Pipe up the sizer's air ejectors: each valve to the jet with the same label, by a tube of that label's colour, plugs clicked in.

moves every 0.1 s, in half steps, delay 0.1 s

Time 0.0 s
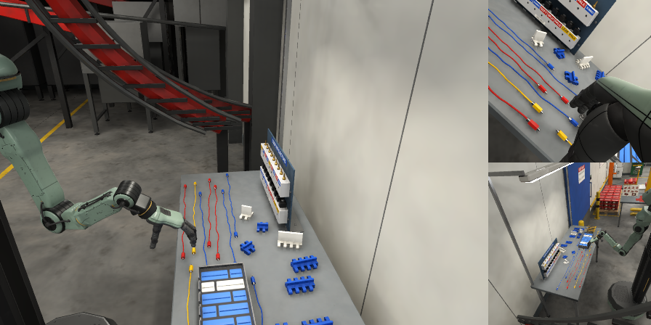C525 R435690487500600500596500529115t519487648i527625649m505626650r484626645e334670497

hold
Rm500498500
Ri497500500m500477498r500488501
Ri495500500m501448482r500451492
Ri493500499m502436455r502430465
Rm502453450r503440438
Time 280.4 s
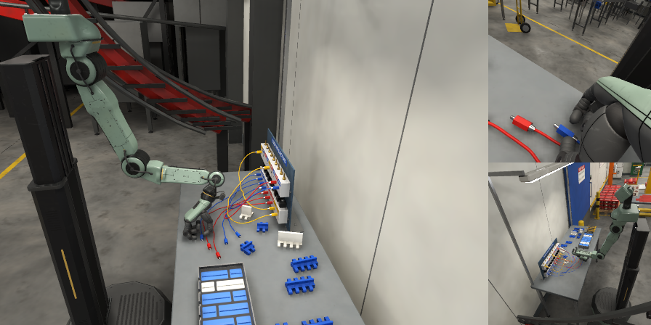C525 R454721530519594472407509465013t522534628i523579630m508552589r486548580e387647560

R508498504486504494500
hold
R502500500
R500500500500500500500
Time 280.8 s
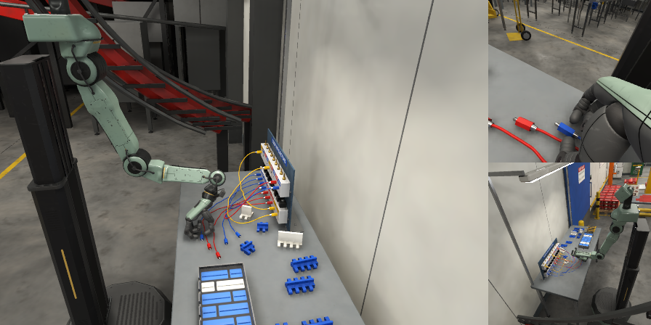C525 R456720530521591465406509467013t522534628i523579630m508552589r486548580e388647561

R500500500
Rt500501500i500498500
R500500498506500502500t500502500
R498500498512498504500t501509497i501491496m500500498r500500498
R498502498514496506500t500502500i500498500m500500501r501500500
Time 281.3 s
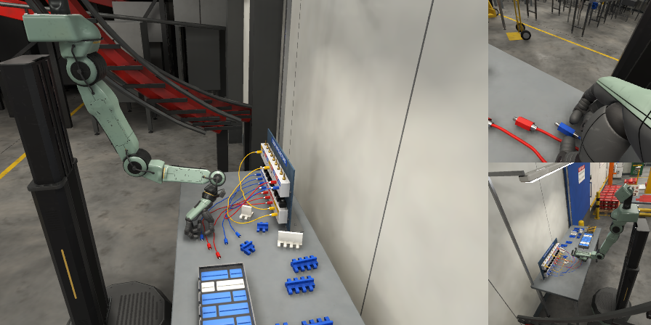C525 R455720530521592466406509467012t522534628i523578631m508552589r486548580e388647561

R496502496514498506500t501504499i501495499m500500499r500500499
Rt501509497i502491497m500500497r500500497
R500500500t500498501i500502501m500500501r500500501
Ri499505502
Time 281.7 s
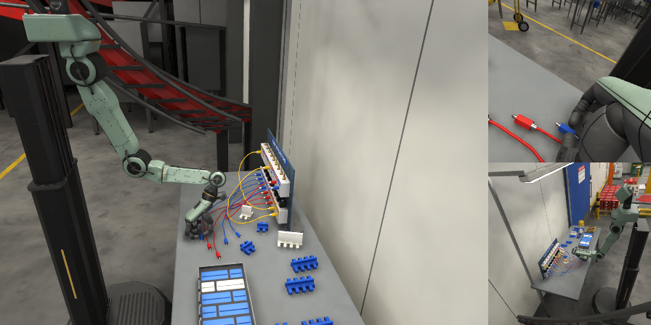C525 R455721530518595475406509466001t523541627i525571629m508552588r487548578e389647559

Rt499494502i498507502
Ri499502501
Rt500499500
hold
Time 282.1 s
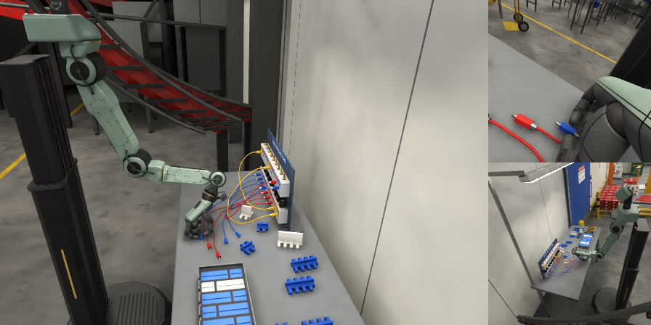C525 R455721530518595475406509466008t522537629i523576631m508552590r487548580e389647559

R500502500t500504500i500496500
R500504500t500505500i501495500
Ri501495500
Ri501495500
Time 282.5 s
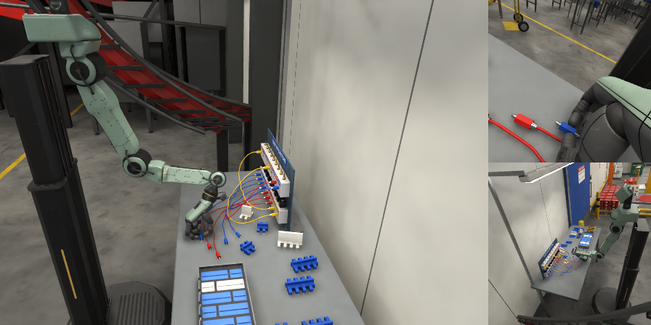C525 R455721530518595475406509466003t522540628i524572631m508552590r487548580e389647559

Ri501495500
Rt500498500i500499499
Rt500502499i500496498m500500497r500500498
Rt500504499i500496498m500499496r500500496
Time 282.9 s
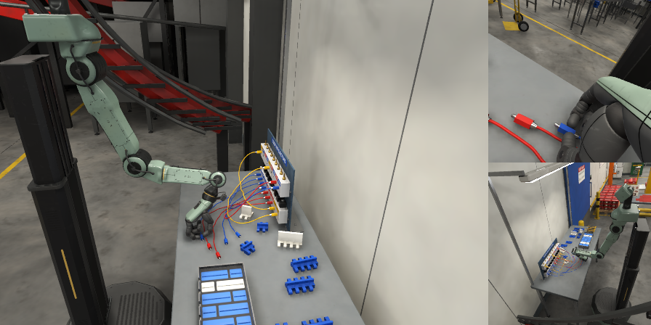C525 R455721530518595475406509466001t522540628i525569630m508552589r487548580e389647559

Rt500504499
Rm500500496r500500496
Rm500500496r500500497
R502488500500498500500r500500497
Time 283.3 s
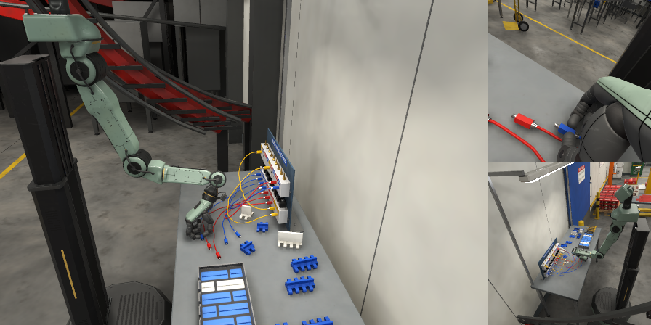C525 R455721530518595475406509466000t522541628i524568630m508552584r487548574e389647559

R506468500500498498500m500501498r499501498
R518446504502488490500i501496499m500501500r499501500
R530432514504474484500t501504498i501495498
R536422523504464480500t501505498
